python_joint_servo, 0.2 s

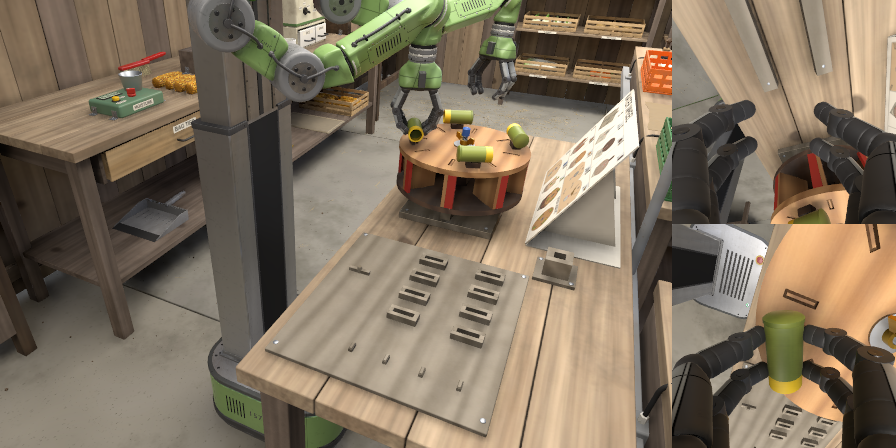R joints -50 -26 66 76 111 159 138, 308 70 1010, -1 -1 -100, 92 38 -1, 27, tips 18 -21 146, 18 22 146, -18 22 146, -18 -21 146. L joints 40 -13 75 44 124 148 -118, 399 444 1007, -4 -13 -99, 94 -34 0, 50, tips 18 33 147, 18 -33 147, -18 -33 146, -18 33 147. Torso joints 831. Base. Camera 632 -1011 1414, -37 77 -52, 90 44 1
right.servo_j([-0.866, -0.450, 1.144, 1.334, 1.930, 2.770, 2.401])
right.gripper.move(0.027)
right.move_thumb(0.018, -0.021, 0.146)
right.move_index(0.018, 0.022, 0.146)
right.move_middle(-0.018, 0.022, 0.146)
right.move_ring(-0.018, -0.021, 0.146)
left.servo_j([0.701, -0.235, 1.314, 0.775, 2.171, 2.581, -2.067])
left.gripper.move(0.050)
left.move_thumb(0.018, 0.033, 0.147)
left.move_index(0.018, -0.033, 0.147)
left.move_middle(-0.018, -0.033, 0.146)
left.move_ring(-0.018, 0.033, 0.147)
torso.move(0.831)
base.move(0.000, 0.000, 0.000)

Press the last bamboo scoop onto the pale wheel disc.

right.servo_j([-0.866, -0.455, 1.141, 1.333, 1.956, 2.741, 2.427])
right.gripper.move(0.012)
right.move_index(0.018, 0.023, 0.146)
right.move_middle(-0.018, 0.023, 0.146)
left.move_middle(-0.018, -0.032, 0.146)
